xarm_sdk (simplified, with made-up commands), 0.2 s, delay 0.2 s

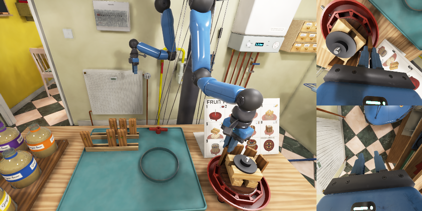R 284 -267 184, 0 0 -100, 0 100 0, 30. L 169 667 166, 0 -1 -100, 9 -100 1, 11. Base. Camera 624 925 617, -37 -76 -53, -91 41 5
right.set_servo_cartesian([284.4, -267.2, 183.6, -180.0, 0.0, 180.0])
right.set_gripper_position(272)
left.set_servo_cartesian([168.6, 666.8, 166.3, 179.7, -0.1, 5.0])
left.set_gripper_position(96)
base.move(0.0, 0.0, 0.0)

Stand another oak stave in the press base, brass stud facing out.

right.set_servo_cartesian([284.5, -267.1, 183.5, -180.0, 0.0, 180.0])
left.set_servo_cartesian([168.7, 666.9, 164.8, 179.8, -0.1, 5.0])
left.set_gripper_position(232)
base.move(0.1, 0.0, 0.0)
